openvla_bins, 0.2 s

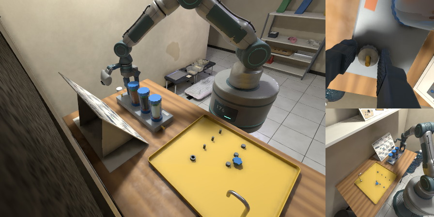R -189 -95 928, 2 81 58, -72 42 -56, 38. Base. Camera 569, -4 -77 -64

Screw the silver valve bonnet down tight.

133 129 126 123 66 78 107 128 128 128
